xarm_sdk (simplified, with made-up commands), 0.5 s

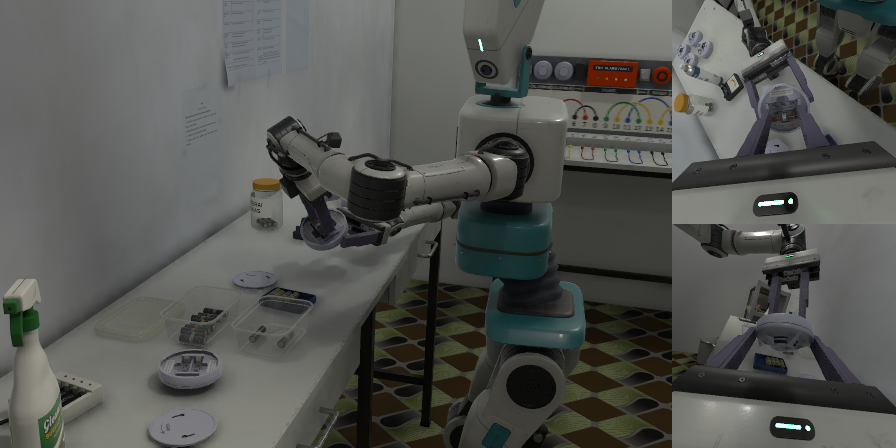R 414 107 124, 36 92 15, 91 -38 17, 102. L 418 133 158, -10 -60 -80, -72 60 -36, 48. Base. Camera 0 1657 648, 23 -92 -30, -97 -25 2
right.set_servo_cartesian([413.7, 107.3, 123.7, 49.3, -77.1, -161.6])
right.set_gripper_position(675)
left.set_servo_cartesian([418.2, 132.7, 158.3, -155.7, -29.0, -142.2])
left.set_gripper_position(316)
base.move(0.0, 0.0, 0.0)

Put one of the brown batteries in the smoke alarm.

right.set_servo_cartesian([413.8, 107.2, 123.7, 49.2, -77.0, -161.4])
right.set_gripper_position(610)
left.set_servo_cartesian([412.4, 123.4, 137.6, -155.7, -29.0, -142.1])
left.set_gripper_position(250)
base.move(0.0, 0.1, 0.0)
